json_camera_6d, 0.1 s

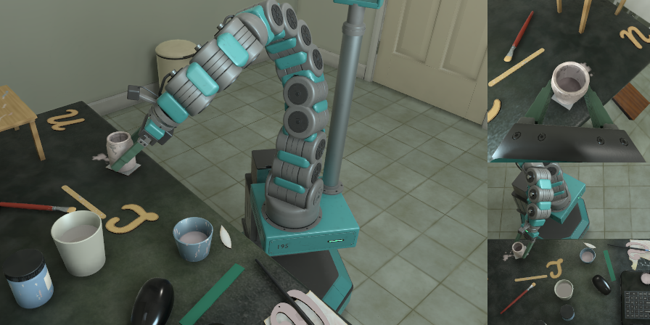R -275 -12 1017, -71 57 41, 0 -58 82, 55. Camera 1359, 1 -82 -58
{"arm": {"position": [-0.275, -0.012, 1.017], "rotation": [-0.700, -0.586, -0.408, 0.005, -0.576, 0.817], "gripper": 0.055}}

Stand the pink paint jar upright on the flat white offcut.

{"arm": {"position": [-0.274, -0.010, 1.018], "rotation": [-0.701, -0.586, -0.407, 0.004, -0.574, 0.819], "gripper": 0.046}}
